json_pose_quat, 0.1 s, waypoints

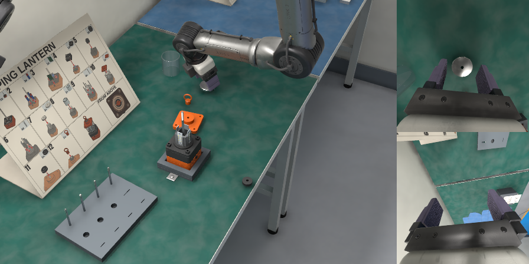R 576 -150 359, 0 0 -100, 0 100 0, 94. L -109 10 42, -29 17 -94, 50 87 0, 62. Base. Camera 1008 584 1046, -63 -34 -70, -47 88 -1
{"right": {"position": [0.576, -0.150, 0.359], "rotation": [0.000, 0.000, 1.000, 0.000], "gripper": 0.094}, "left": {"position": [-0.109, 0.010, 0.042], "rotation": [0.165, -0.254, -0.952, -0.045], "gripper": 0.062}, "base": [0.000, 0.000, 0.000]}

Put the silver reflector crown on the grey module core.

{"left": {"position": [-0.109, 0.010, 0.036], "rotation": [0.165, -0.258, -0.951, -0.044]}, "base": [-0.001, 0.000, 0.000]}
